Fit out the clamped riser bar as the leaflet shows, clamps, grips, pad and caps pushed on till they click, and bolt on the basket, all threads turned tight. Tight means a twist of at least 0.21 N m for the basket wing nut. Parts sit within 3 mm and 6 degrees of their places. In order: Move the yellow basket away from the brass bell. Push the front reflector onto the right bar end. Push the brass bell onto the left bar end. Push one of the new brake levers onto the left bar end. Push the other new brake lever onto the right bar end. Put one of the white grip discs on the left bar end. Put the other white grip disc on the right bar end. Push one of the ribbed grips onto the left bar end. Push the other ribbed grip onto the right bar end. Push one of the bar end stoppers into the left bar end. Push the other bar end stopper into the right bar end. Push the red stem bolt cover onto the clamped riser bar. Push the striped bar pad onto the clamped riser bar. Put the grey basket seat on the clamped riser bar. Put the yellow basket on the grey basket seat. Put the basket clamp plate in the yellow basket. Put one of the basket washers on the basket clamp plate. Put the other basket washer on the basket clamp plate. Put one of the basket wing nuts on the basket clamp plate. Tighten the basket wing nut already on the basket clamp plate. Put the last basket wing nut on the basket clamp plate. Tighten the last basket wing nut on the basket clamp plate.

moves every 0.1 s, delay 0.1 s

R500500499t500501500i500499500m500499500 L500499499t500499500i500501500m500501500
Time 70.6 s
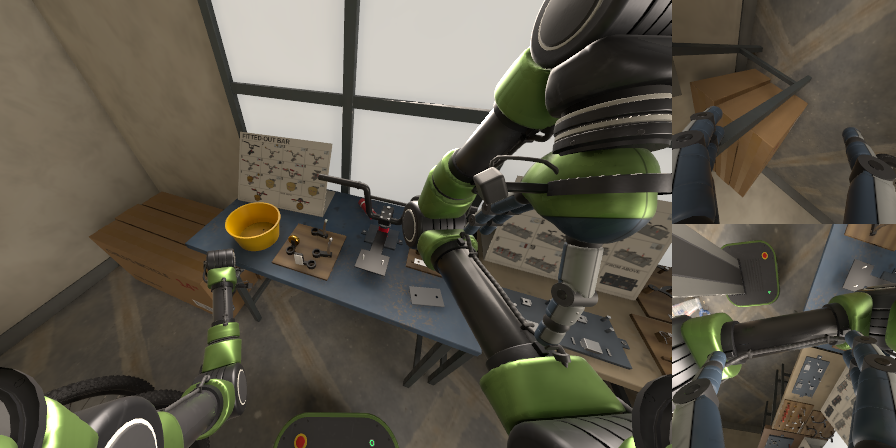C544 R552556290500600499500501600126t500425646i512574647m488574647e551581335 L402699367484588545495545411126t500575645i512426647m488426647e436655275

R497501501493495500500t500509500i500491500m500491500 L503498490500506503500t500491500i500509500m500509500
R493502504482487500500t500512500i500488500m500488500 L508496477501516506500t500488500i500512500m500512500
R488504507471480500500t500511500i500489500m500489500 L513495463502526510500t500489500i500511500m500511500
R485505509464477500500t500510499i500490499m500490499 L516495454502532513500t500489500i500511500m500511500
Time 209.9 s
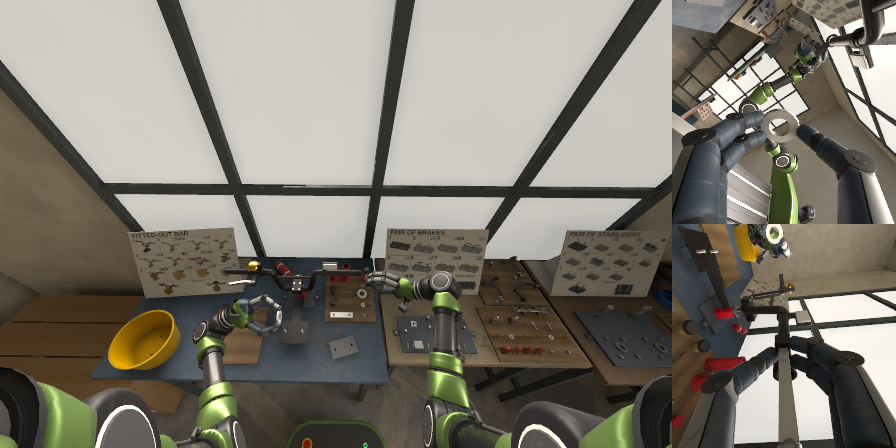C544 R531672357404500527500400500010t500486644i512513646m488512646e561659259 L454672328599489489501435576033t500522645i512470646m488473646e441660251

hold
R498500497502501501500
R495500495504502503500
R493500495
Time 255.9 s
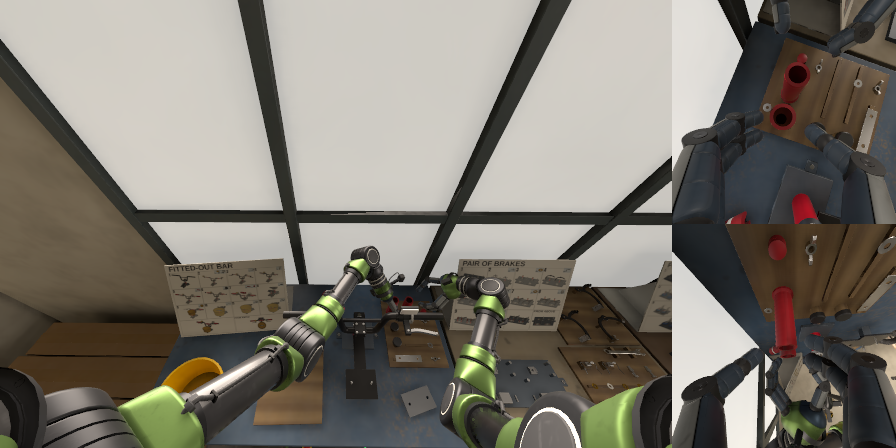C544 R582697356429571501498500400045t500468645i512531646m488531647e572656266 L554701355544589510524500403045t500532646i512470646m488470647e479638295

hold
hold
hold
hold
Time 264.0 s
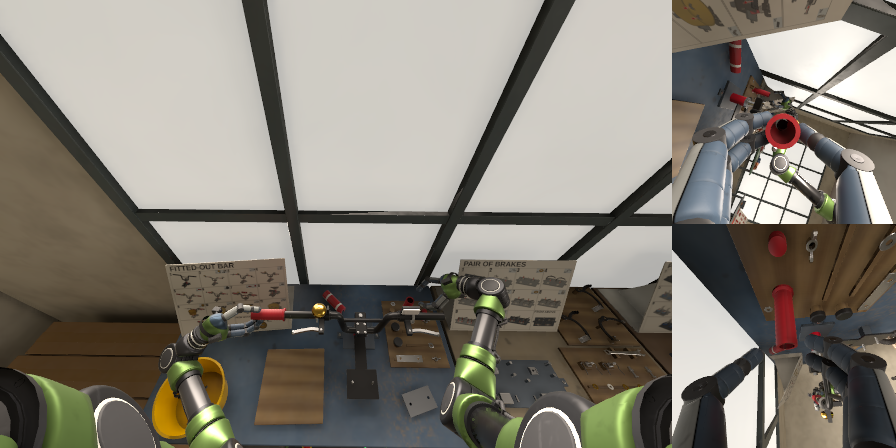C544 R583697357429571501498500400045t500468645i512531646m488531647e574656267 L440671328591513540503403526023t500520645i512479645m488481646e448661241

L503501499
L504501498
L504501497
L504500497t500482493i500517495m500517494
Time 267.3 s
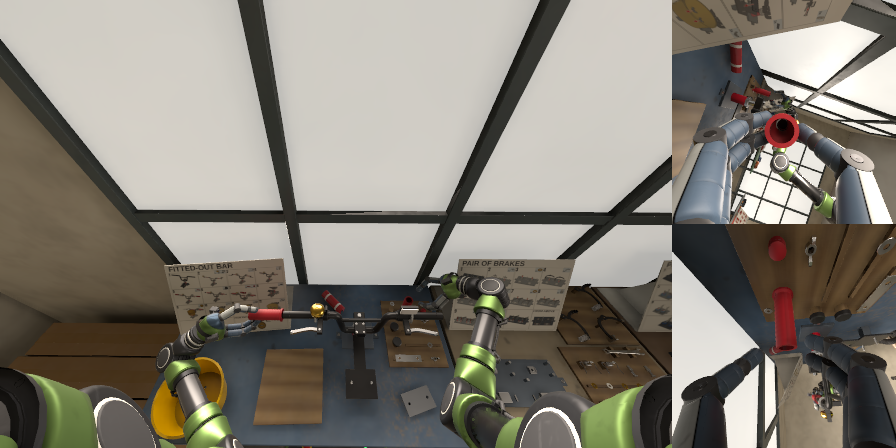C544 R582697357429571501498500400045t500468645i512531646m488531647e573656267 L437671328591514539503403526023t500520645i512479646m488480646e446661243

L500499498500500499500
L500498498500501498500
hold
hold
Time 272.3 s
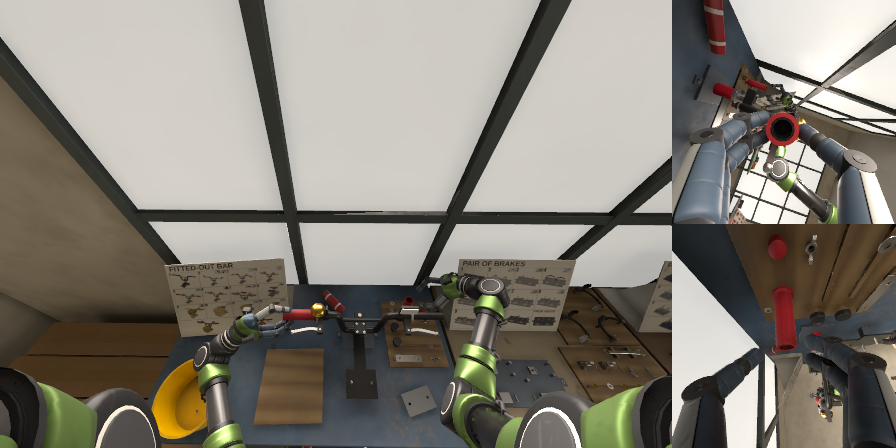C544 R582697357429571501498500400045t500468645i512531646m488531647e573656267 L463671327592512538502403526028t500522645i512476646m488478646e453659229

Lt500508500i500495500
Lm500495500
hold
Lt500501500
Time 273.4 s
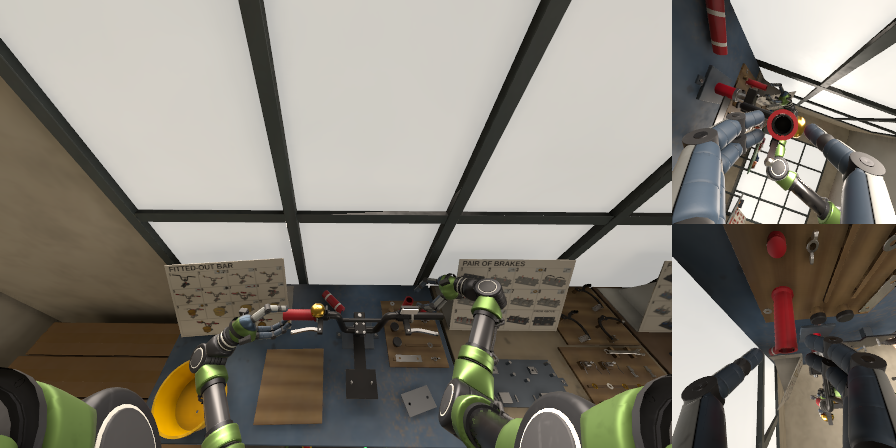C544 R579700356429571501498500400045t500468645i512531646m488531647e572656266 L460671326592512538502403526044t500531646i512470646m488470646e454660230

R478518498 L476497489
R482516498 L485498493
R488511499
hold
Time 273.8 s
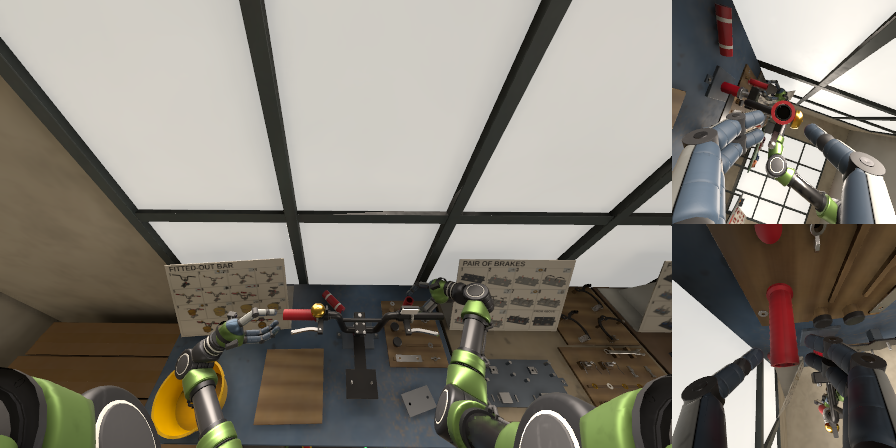C544 R573705356429571501498499400045t500468645i512531646m488531647e569657264 L453670323592512538502403526044t500531646i512470646m488470646e454660232

hold
R499500499
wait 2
Rt500505500i500496500m500495500
hold
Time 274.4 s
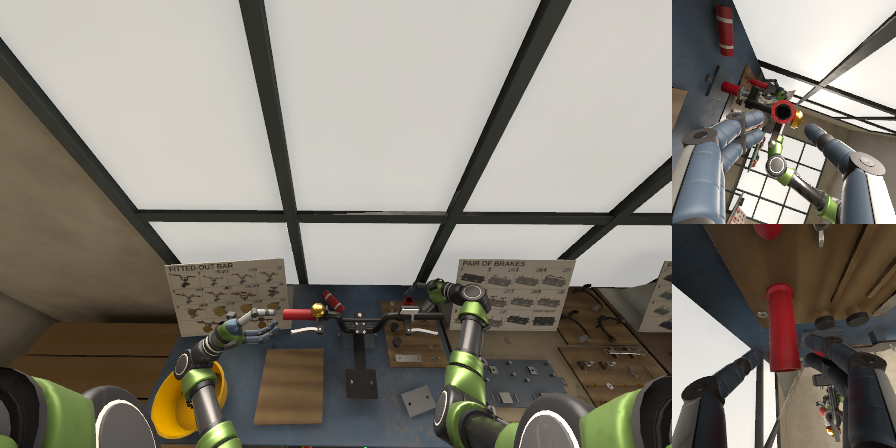C544 R572706356429571501497499400045t500468645i512531646m488531647e568658264 L452670323592512538502403526044t500531646i512470646m488470646e454660233

Ri500496500m500494500
Rt500505500i500496500m500494500
Rt500504500i500496500m500494500
Rt500504500i500496500m500494500
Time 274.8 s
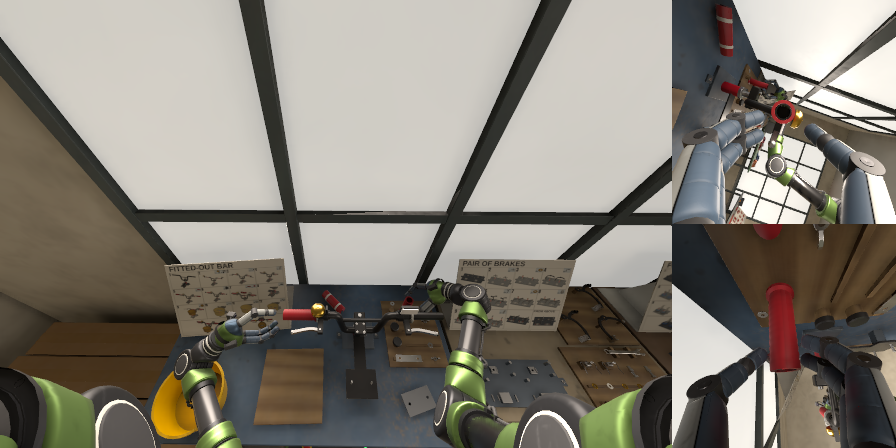C544 R572706356429571501497499400035t500474645i512527646m488525647e568658264 L452670323592512538502403526044t500531646i512470646m488470646e454660233

Rt500504500i500496500m500494500
Rt500504500i500496500m500494499
Rt500499500i500496500m500500499
Rt500501500i500501500m500498499
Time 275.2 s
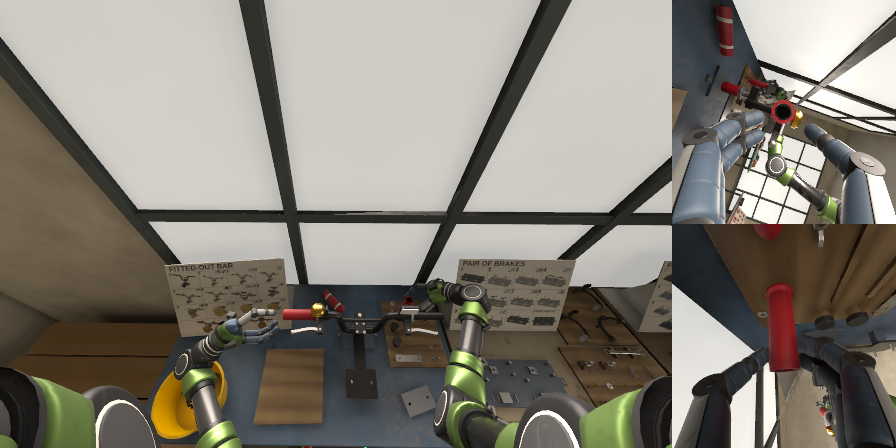C544 R572706356429571501497499400027t500477646i512522646m488520647e568658264 L452670323592512538502403526044t500531646i512470646m488470646e454660233

Rt500509497i500495499m500492498
Rt500518494i500490497m500486496
Rt500522491i500484495m500482494
Ri500484494m500482493
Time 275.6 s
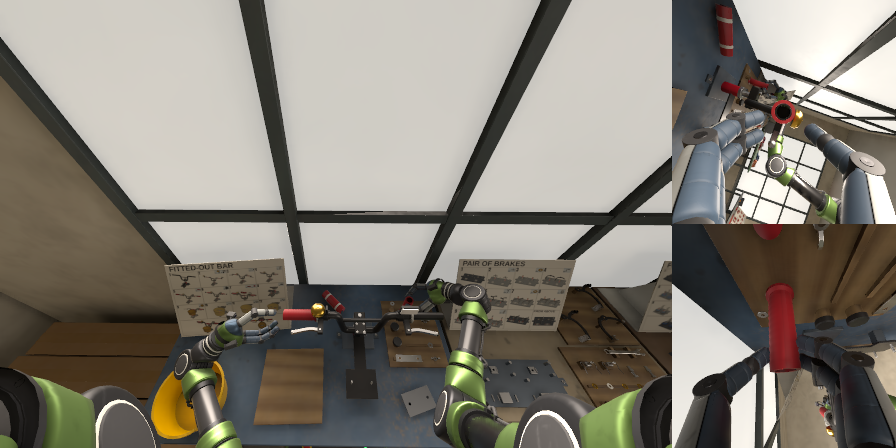C544 R572706356429571501497499400024t500479645i512521646m488519647e568658264 L452670323592512538502403526044t500531646i512470646m488470646e454660233

hold
hold
R500486499m500482493 L487499499500495500500
R501472498502499499500 L473499499500491500500
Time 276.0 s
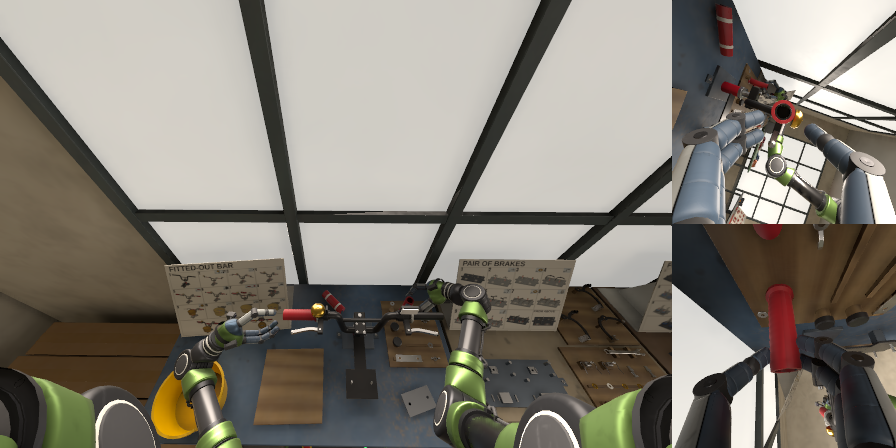C544 R572706356429571501497499400024t500480645i512521646m488519647e568658264 L452670323592512538502403526044t500531646i512470646m488470646e454660233

R509461490510494496500 L461499498500486500500
R517459481518487492500 L458499498500485500500
R524465474527482487500 L468500497
R528472474532479482500 L481500498500493500500
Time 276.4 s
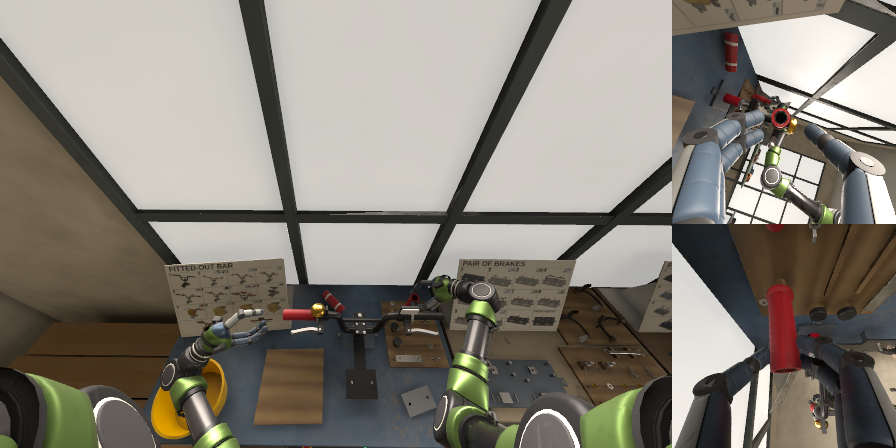C544 R575696353433574504505510401023t500480645i512521646m488519647e568658261 L442670323586512550498403526044t500531646i512470646m488470646e456660234

R528479476535478479500
R528484480536478476500
R526488482536478474500
R524490485536479473500
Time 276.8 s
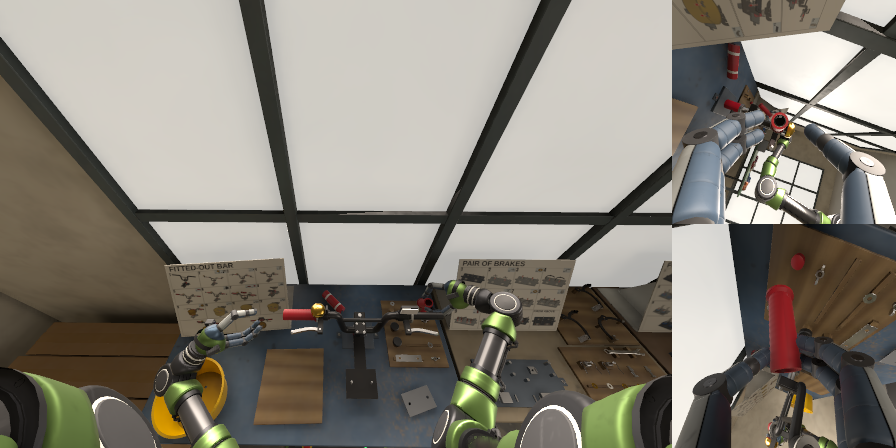C544 R584690347448583519532540414023t500480645i512521646m488519647e566660255 L438670323584512553497403526044t500531646i512470646m488470646e456660235

R522491486535480472500
R521492488535481471500
R520493488535481470500
R520494489535482470500
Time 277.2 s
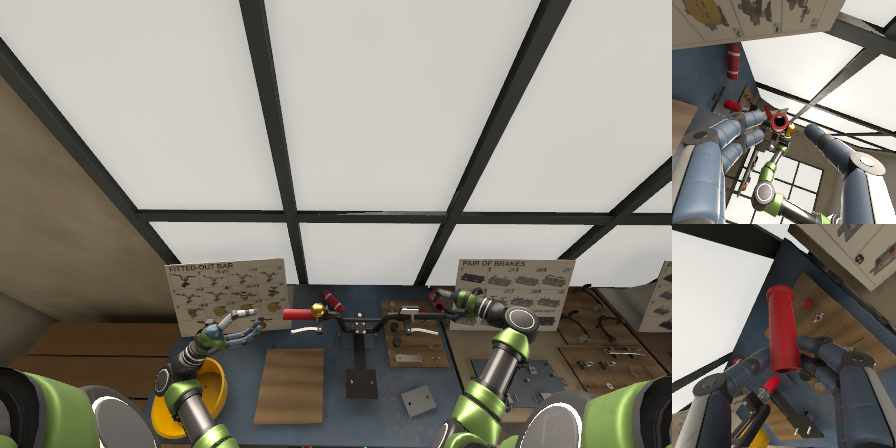C544 R592687344467584542561553442023t500480645i512521646m488519647e562660249 L438670323584512553497403526044t500531646i512470646m488470646e456660235

R519494490535482470500
R517494491535483470500
R516494491534484469500
R515494491534486469500
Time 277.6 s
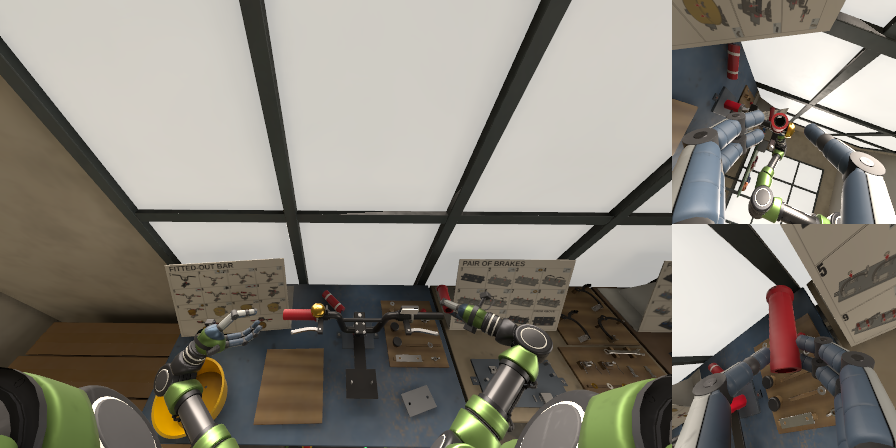C544 R598686341482572567585546474023t500480645i512521646m488519647e558661245 L438670323584512553497404526044t500531646i512470646m488470646e456660235

R515494491533487469500
R514494491533488469500
R513494491532489468500
R513494491532490468500
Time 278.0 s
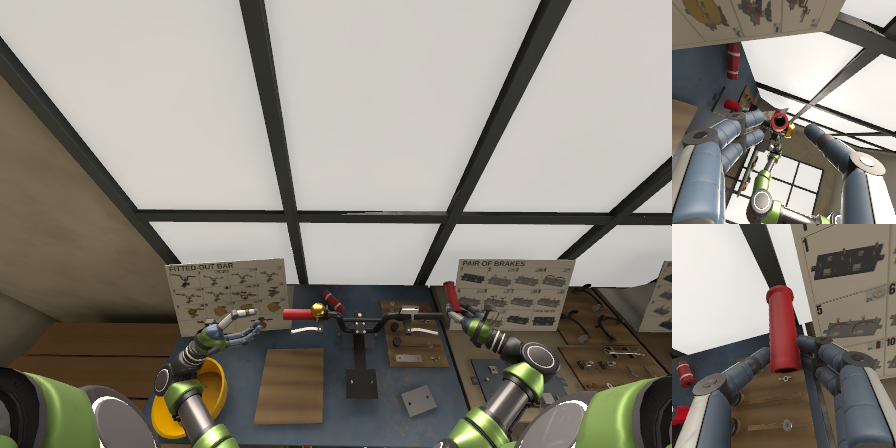C544 R603684339491549587598520499023t500480645i512521646m488519647e555661242 L438670323584512553497403526044t500531646i512470646m488470646e456660235

R512494491531490467500
R511493490531491467500
R510493490531491466500
R510493490531492466500
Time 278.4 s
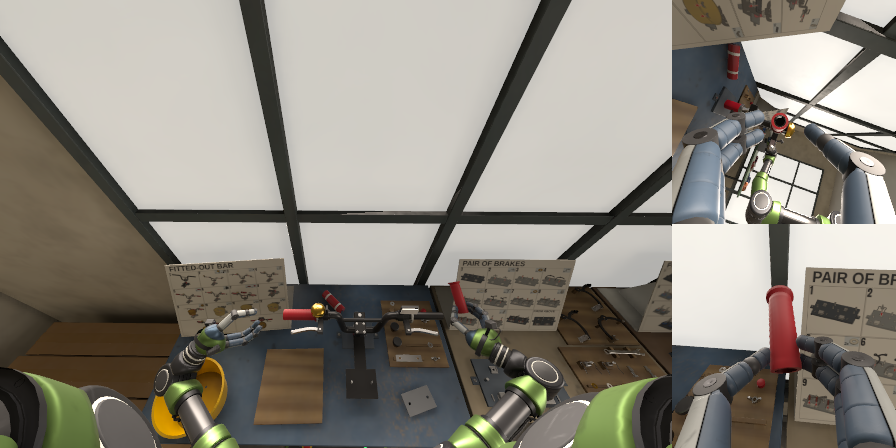C544 R607681337494521598598484509023t500480645i512521646m488519647e553661241 L438670323584512553497403526044t500531646i512470646m488470646e456660235

R510493490530492464500
R510493489530492463500
R509492489529492462500
R508492489529492461500
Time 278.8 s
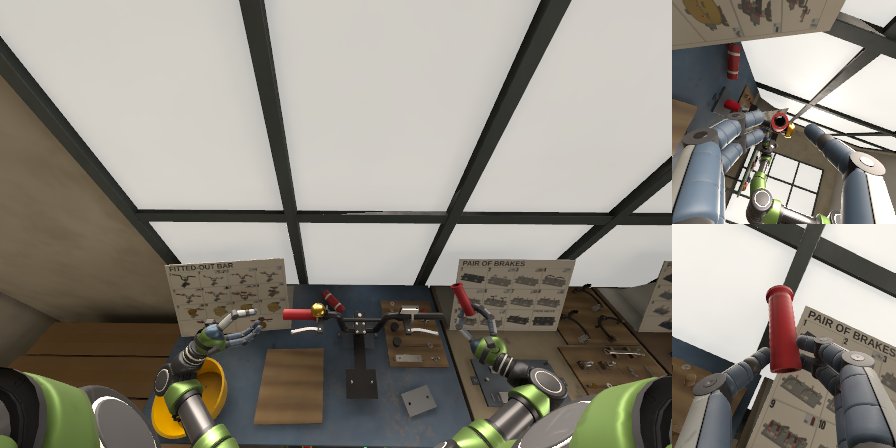C544 R610679334488492599585447506023t500480645i512521646m488519647e555661242 L438670323584512553497403526044t500531646i512470646m488470646e456660235

R506492489529491461500t500519493i500483494
R505493489529491461500
R503493490528490460500
R502493490528490460500
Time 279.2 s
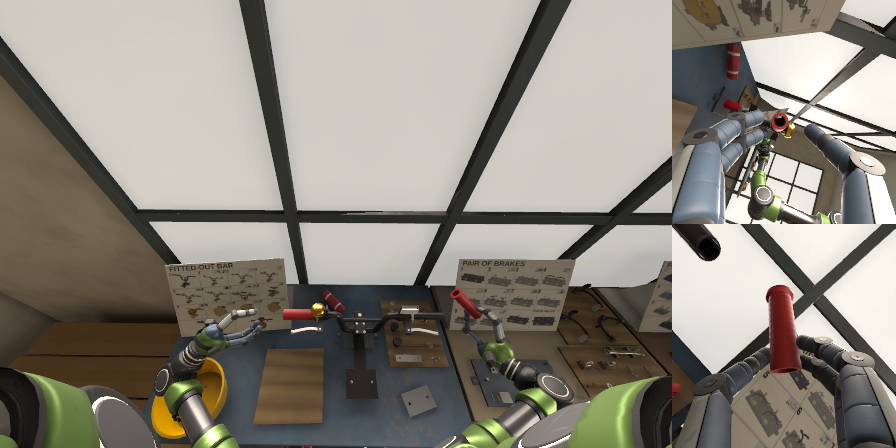C544 R611676331472471591557418491023t500479645i512521646m488519647e560661244 L438670323584512553497403526044t500531646i512470646m488470646e456660235

R500493491528490460500
R498493491528489461500
R495494491529488461500
R494494492527487464500
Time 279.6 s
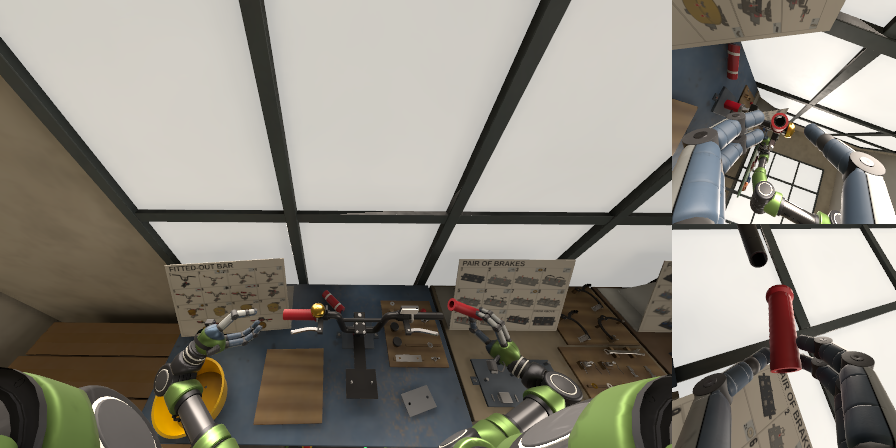C544 R611674328448463577522407469023t500479645i512521646m488519647e566660247 L438670323584512553497403526044t500531646i512470646m488470646e456660235

R494496493521490473500
hold
hold
hold
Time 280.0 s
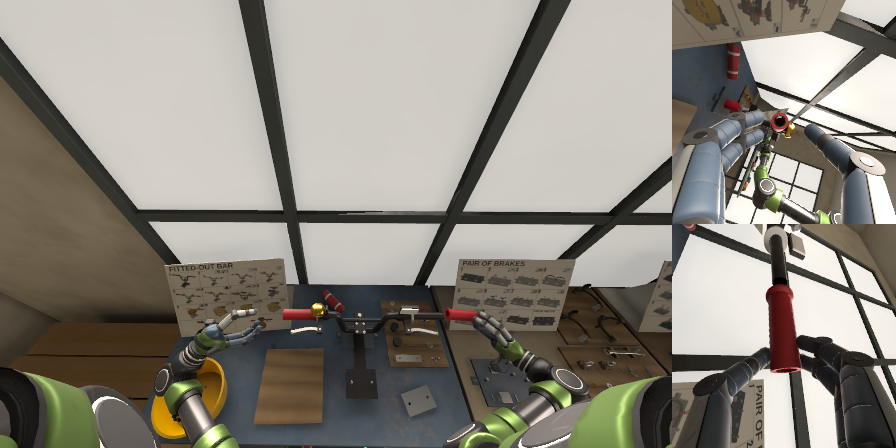C544 R609673326431464563500413451023t500479645i512521646m488519647e570659249 L438670323584512553497404526044t500531646i512470646m488470646e456660235

hold
hold
R495498499500497499500
R490498500500495499500
R488497500500495499500
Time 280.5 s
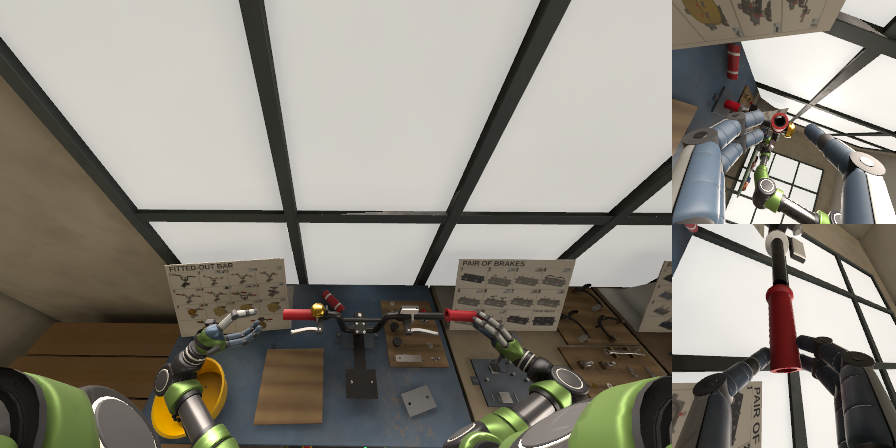C544 R608673326429465562500413450023t500479645i512521646m488519647e571659249 L438670323584512553497403526044t500531646i512470646m488470646e456660235

R489498500
R490499499
R491499499
R490499499
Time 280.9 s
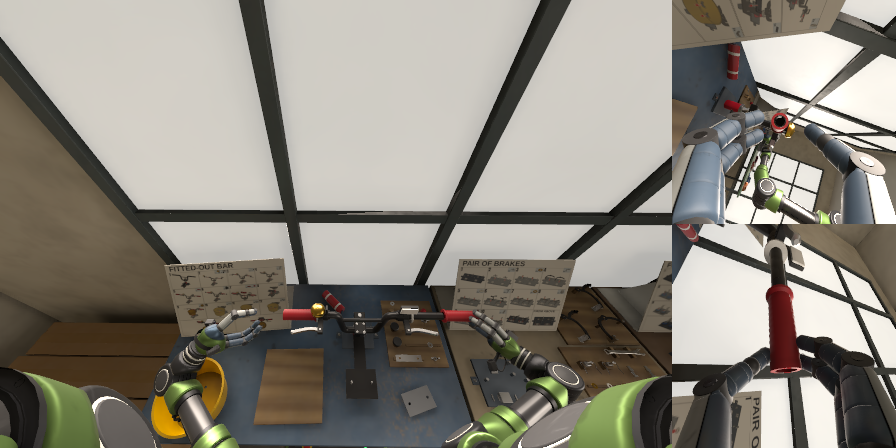C544 R605672326427465559501413450023t500479645i512521646m488519647e570660249 L438670323584512553497404526044t500531646i512470646m488470646e456660235

R489499499
hold
hold
hold
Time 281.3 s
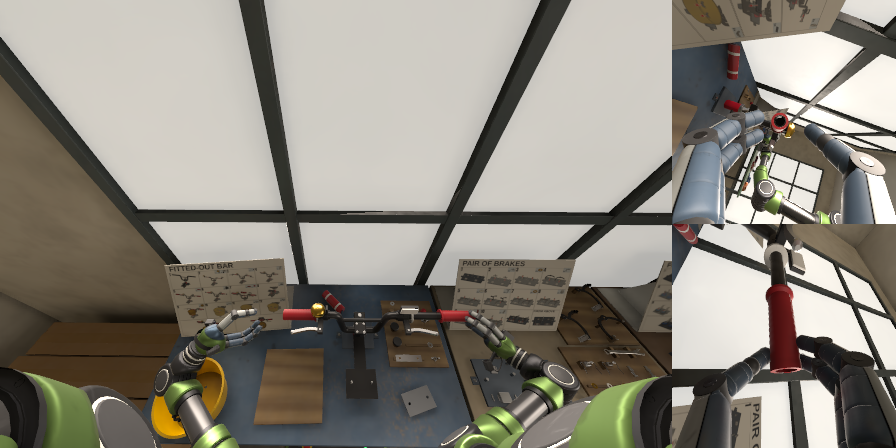C544 R602672326427465559501413450023t500479645i512521646m488519647e567660248 L438670323584512553497403526044t500531646i512470646m488470646e456660235

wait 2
R494499499
R490499499
R487499499
R487499499
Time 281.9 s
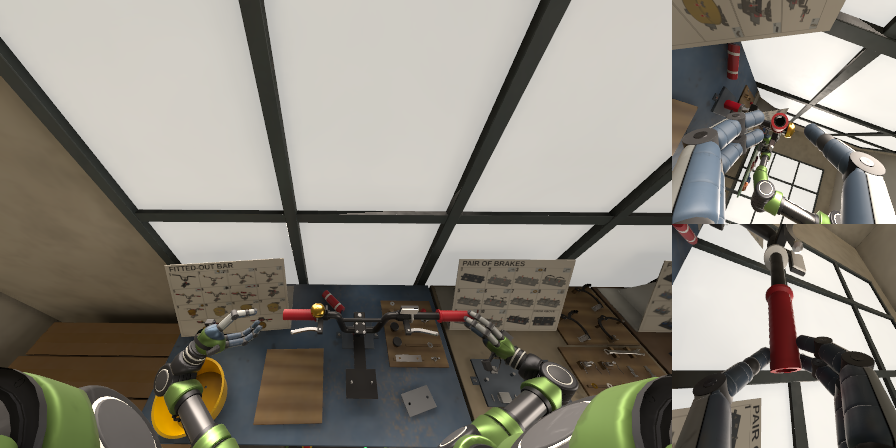C544 R601672326427465559501413450023t500479645i512521646m488519647e566660248 L438670323584512553497404526044t500531646i512470646m488470646e456660235

R490498499
R494499499
hold
hold
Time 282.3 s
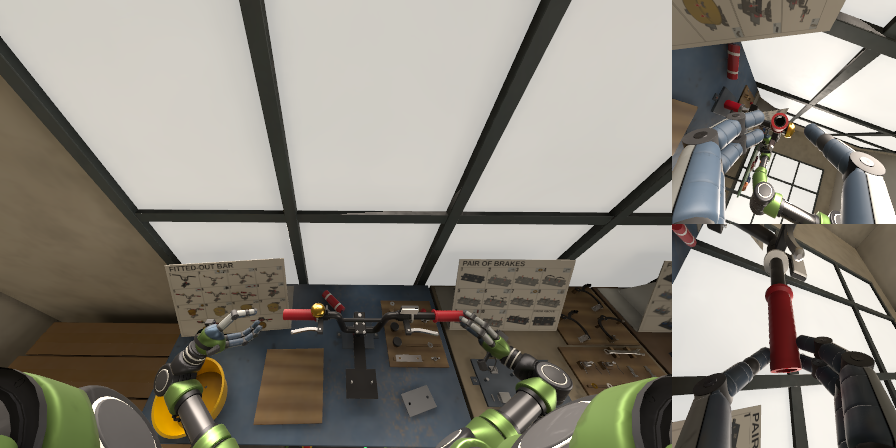C544 R598672326427466559501413451023t500479645i512521646m488519647e564660246 L438670323584512553497403526044t500531646i512470646m488470646e456660235

hold
R486499499t500528487i500475489m500475490
R472499499t500532484i500472487m500472488
R460499499t500532483m500472487
R455499499i500472487
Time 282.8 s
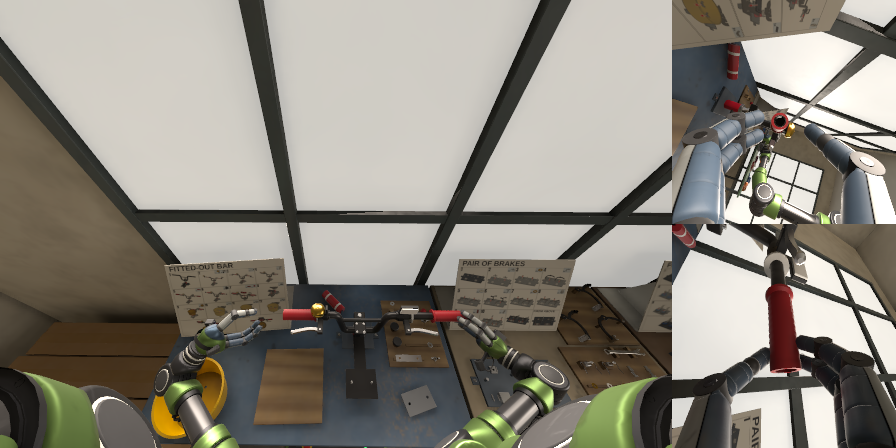C544 R595672326427466559501413450023t500480645i512521646m488518646e561661245 L438670323584512553497404526044t500531646i512470646m488470646e455660235

R457499499
R462499499
R469498499
R476498499
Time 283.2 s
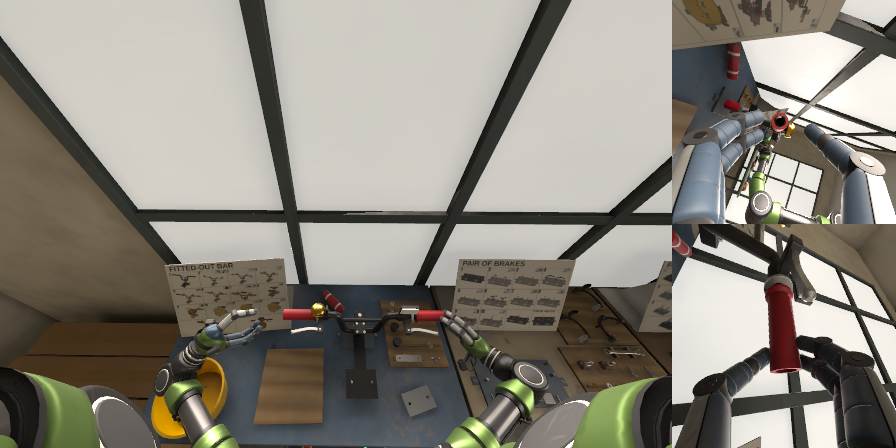C544 R583672327427466559501413451022t500480644i512520646m488518646e552661240 L438670323584512553497404526044t500531646i512470646m488470646e456660235

R484498499
hold
R488498499t500533482i500474490m500472487
hold
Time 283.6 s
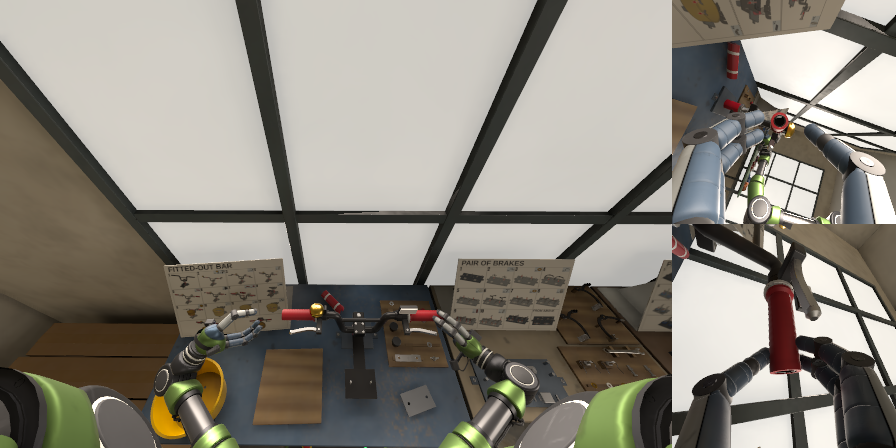C544 R577672327428465560501413450022t500480644i512520645m488518646e547660237 L438670323584512553498403526044t500531646i512470646m488470646e454660235

hold
hold
R493498499
R496498499
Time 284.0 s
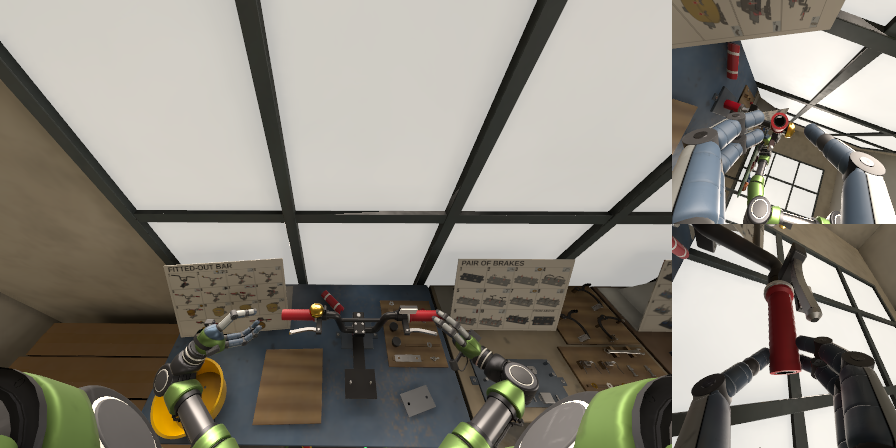C544 R577672327428465560501413450022t500480644i512520645m488517646e546660237 L437670323584512553498403526044t500531646i512470646m488470646e454660235

R500498499
R503498499
R503498499
R503498499
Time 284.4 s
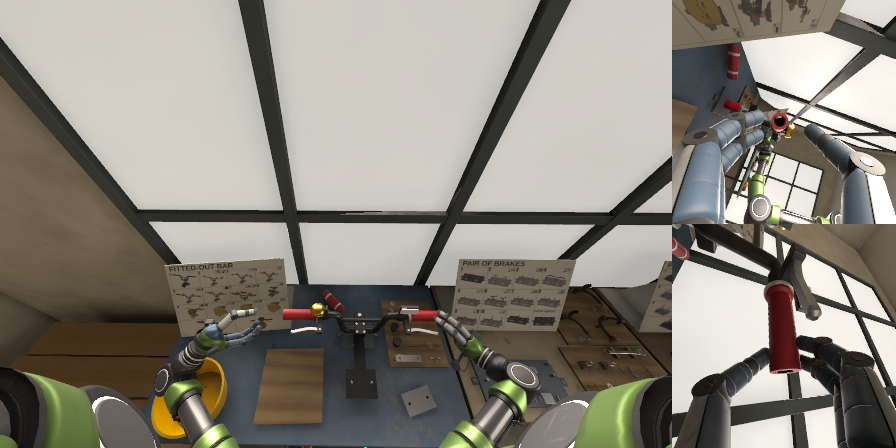C544 R579672326427465559501413451022t500480644i512520645m488517646e549661238 L438670323584512553497404526044t500531646i512470646m488470646e455660235

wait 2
Rt500526488i500480492m500479491
Rt500509497i500493498m500492498
Rt500499500i500501500m500501500
Rt500498500i500502500m500502500
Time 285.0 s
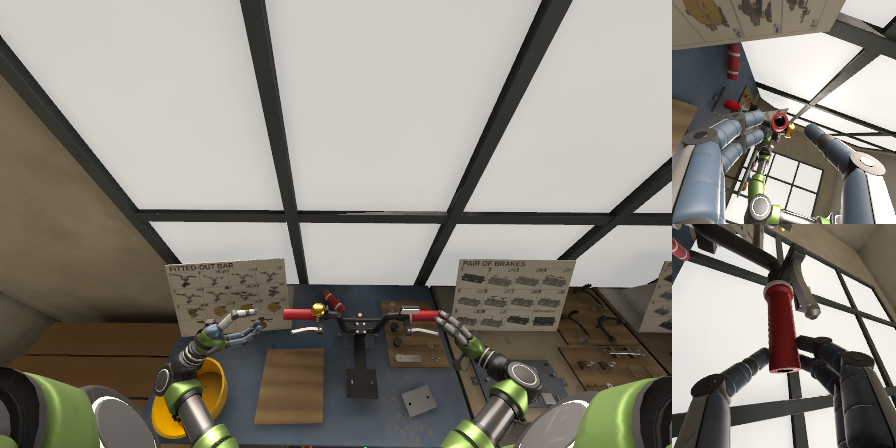C544 R580672326427465559501413451024t500478644i512520646m488518646e550661239 L439670323584512553497404526044t500531646i512470646m488470646e456660235

Rt500498500i500504500m500503500
Rt500498500i500504500m500504500 L500499499
Rt500493500i500507500m500510500
R500500499t500492501i500506501
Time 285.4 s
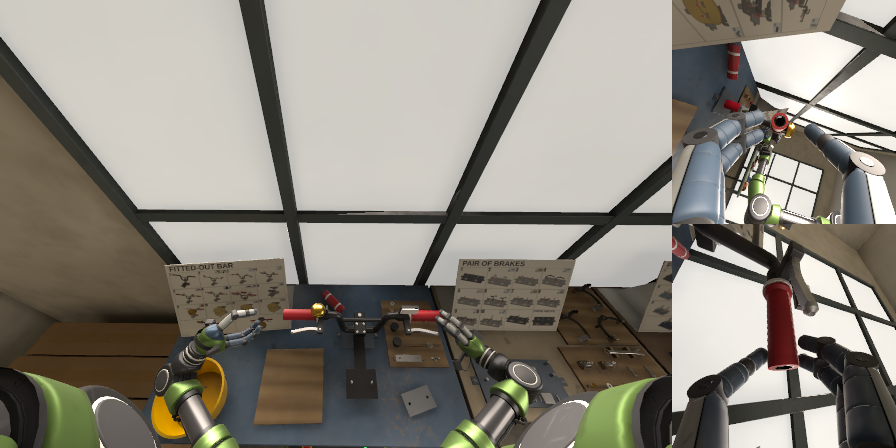C544 R580672327427465559501413450031t500474645i512524646m488521646e550661239 L438670323584512553497404526044t500531646i512470646m488470646e456660235

Rt500495501m500507500
Rt500499501
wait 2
R510504491 L508491510501507507500
R521509484 L518482522502514514500
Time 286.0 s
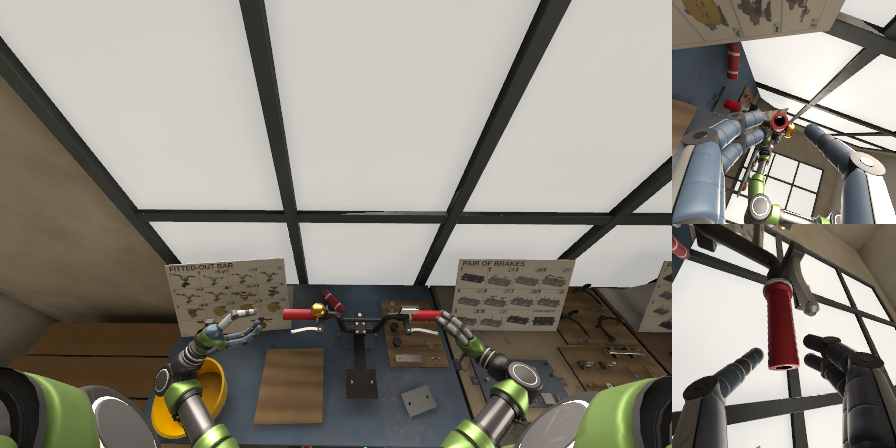C544 R580672327427465559501413450043t500469646i512529647m488529646e550661239 L438670323584512553497403526044t500531646i512470646m488470646e456660235

R534512484 L530473536503522523500
R541512490 L539469543503526528500
R542509500500499501500 L549471544502527530500
R539505507 L558476541501526530500
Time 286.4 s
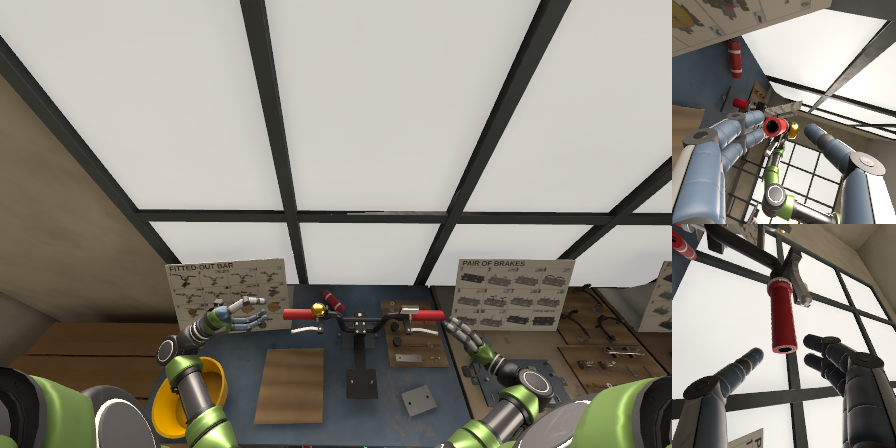C544 R588675323427465559501413450043t500469646i512529647m488529646e555661242 L446664332588527538520405523044t500531646i512470646m488470646e448661241

R528502508499500501500 L565486532499524528500
L570496523496522526500
L572506515494520524500
L573514509493518523500
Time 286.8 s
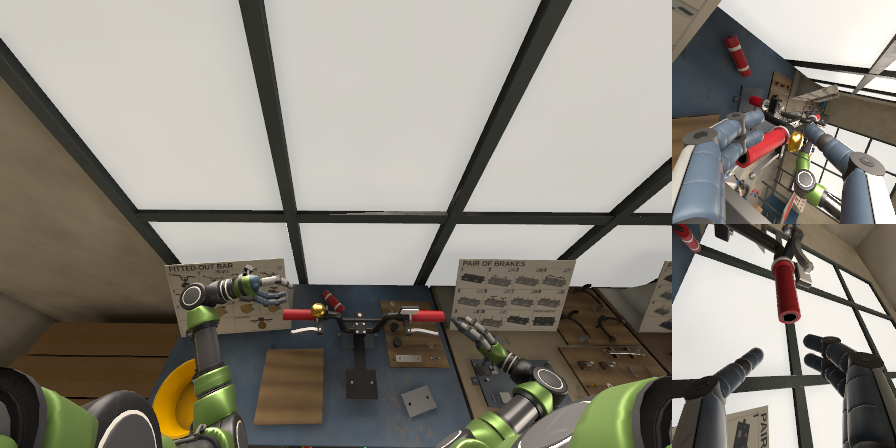C544 R598677325427465559502413451043t500469646i512529647m488529646e564660246 L464660342583554514552416513044t500531646i512470646m488470646e441660253

L573519505492516522500
L573522503492515522500
L572525502492513522500
L572526502492511522500
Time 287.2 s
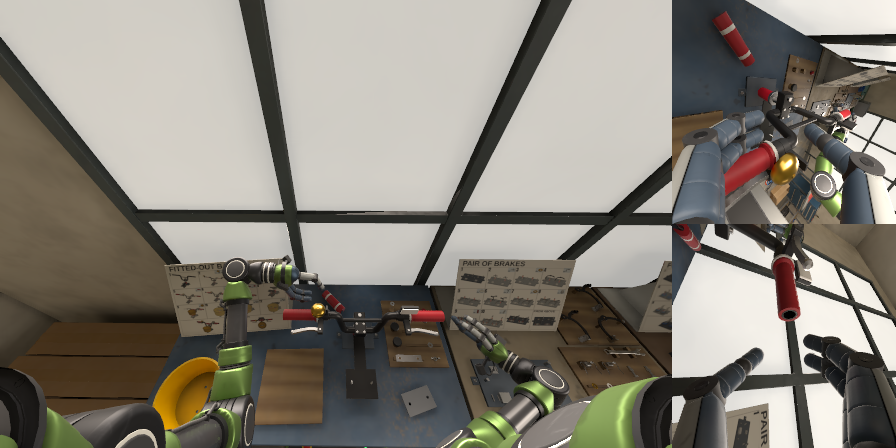C544 R598676325427465559502413451043t500469646i512529647m488529646e564660246 L485665344569572495572432508044t500531646i512470646m488470646e443659263

L572527502493509523500
L572528502494508524500
L572529501495507525500
L572530501495505525500
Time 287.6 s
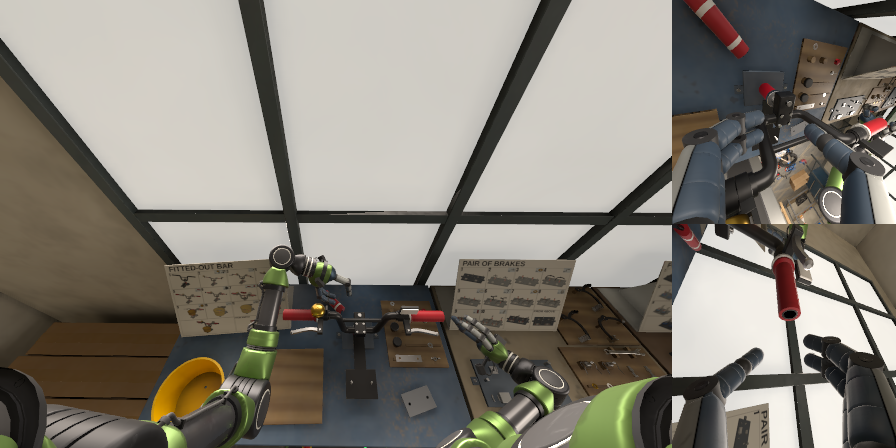C544 R598676325427465559502413451043t500469646i512529647m488529646e564660246 L507674345548585481587451504044t500531646i512470646m488470646e450656272

L571532499496504525500
L570533498496502524500
L567536495497501522500
L563539492496499519500
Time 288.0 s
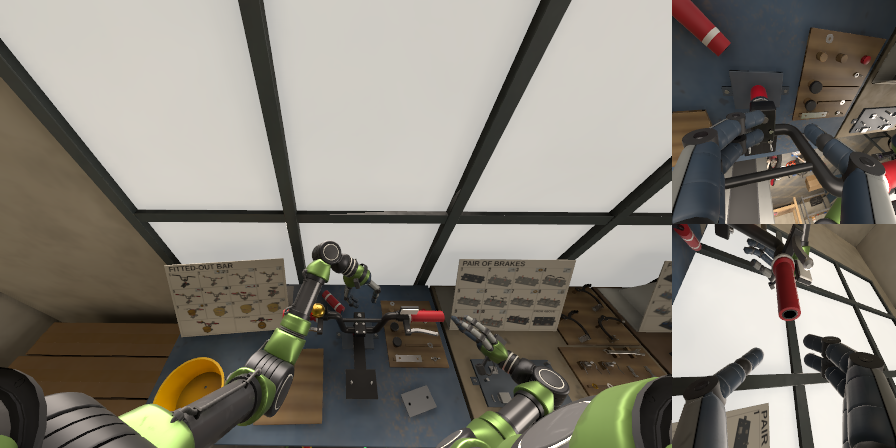C544 R598677325427465559502413451043t500469646i512529647m488529646e564660246 L528684345523594474597476501044t500531646i512470646m488470646e462651282

L557543488495498515500
L551546483494496512500
L543549476493497508500
L537550470492498505500
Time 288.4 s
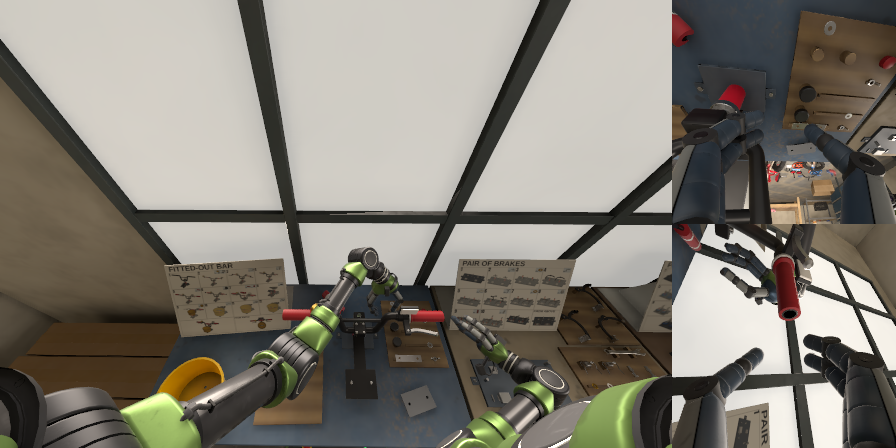C544 R598677325427465559502413451043t500469646i512529647m488529646e563660246 L546696342506595469600494502044t500531646i512470646m488470646e475644288

L528547464493502503500
L521540463495505501500
L512528470497506501500
L506515482499504500500
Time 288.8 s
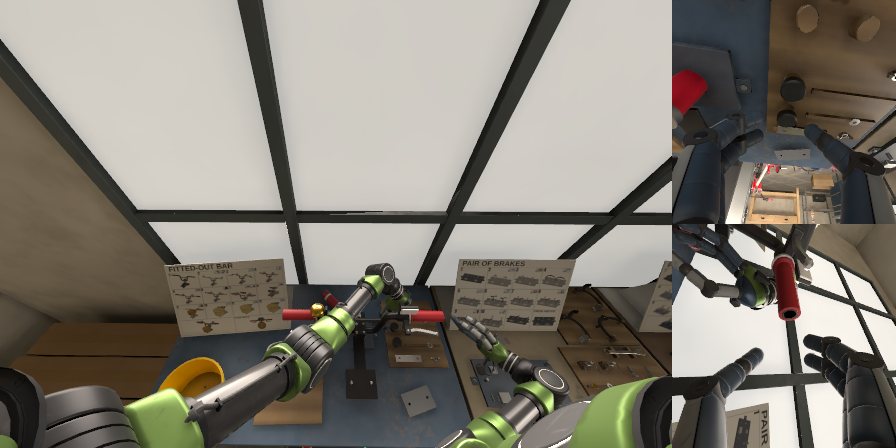C544 R598677325427465559502413451043t500469646i512529647m488529646e563660246 L556711333501592461600500502044t500531646i512470646m488470646e483639289

hold
hold
L499500498
hold
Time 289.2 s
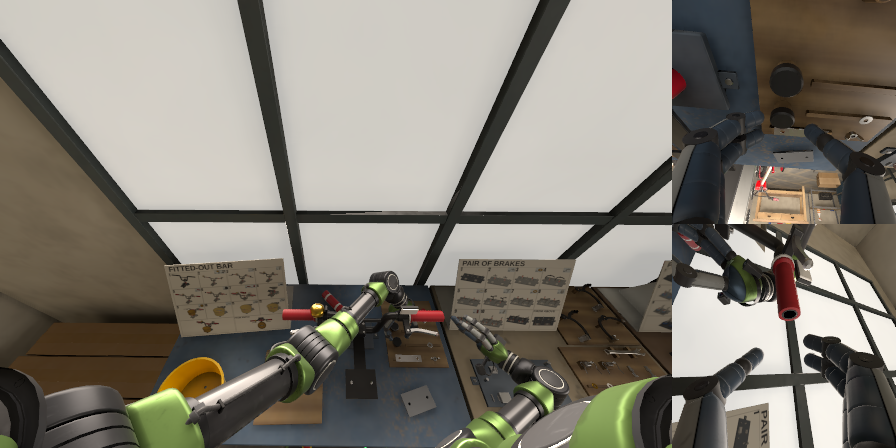C544 R598677325427465559502413451043t500469646i512529647m488529646e563660246 L557715329499592460600500499044t500531646i512470646m488470646e485639289

L499500498
L499506495
L498512492501500500500
L498518490
L498518490
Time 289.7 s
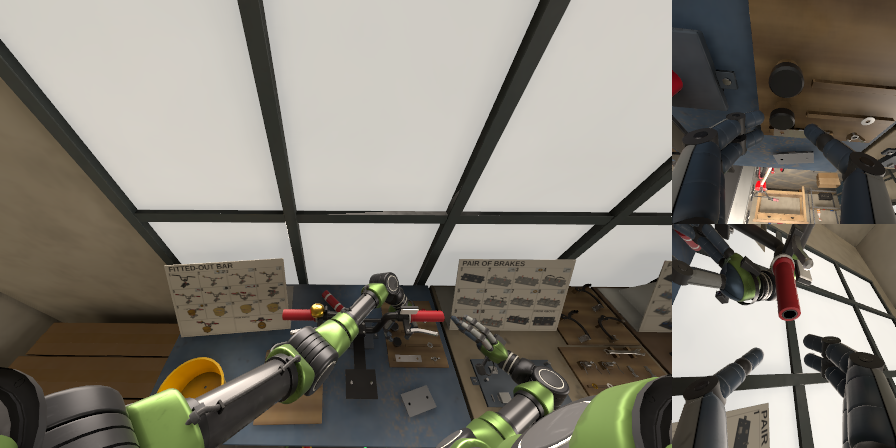C544 R598677325427465559502413451043t500469646i512529647m488529646e563660246 L557716328499592461600500499044t500531646i512470646m488470646e485639288

L499514493
hold
hold
hold
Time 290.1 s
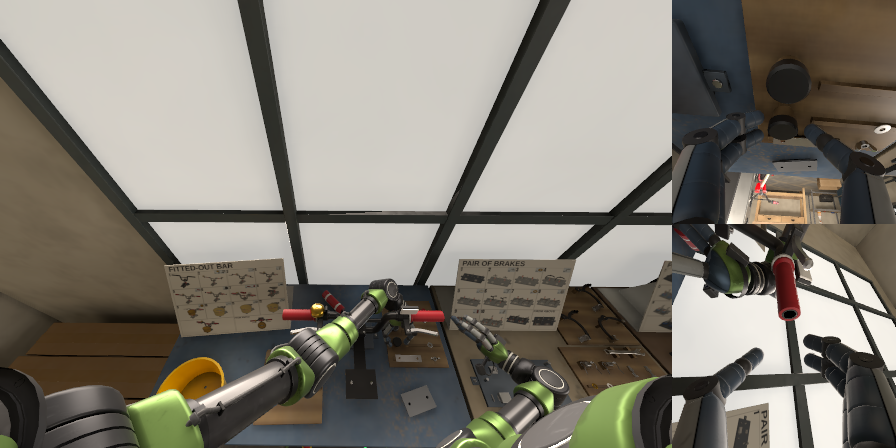C544 R598676325427465559502413451043t500469646i512529647m488529646e563660246 L557721326499592461600500499044t500531646i512470646m488470646e485639288

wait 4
L498498499
hold
hold
hold
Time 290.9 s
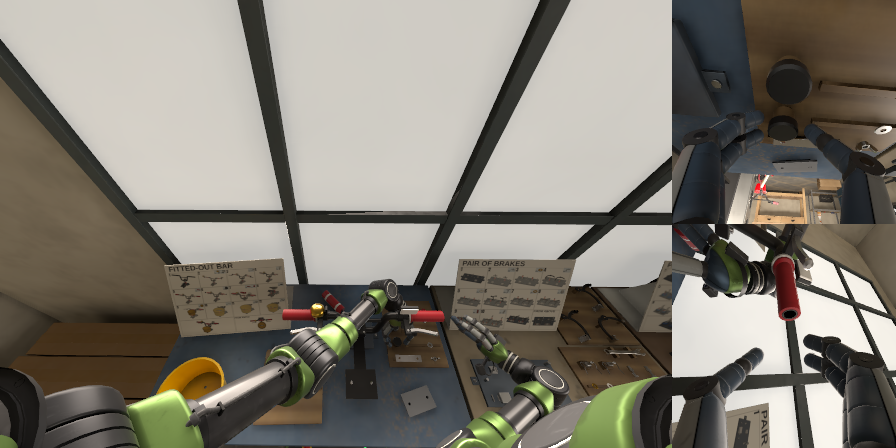C544 R598677325427465559502413451043t500469646i512529647m488529646e563660246 L557721325499592461600500499044t500531646i512470646m488470646e485639287

hold
Lt500495500i500504501m500504501
hold
Lt500495500i500504500m500505500
Lt500495500i500505500m500506500
Lt500495500i500506500m500506500
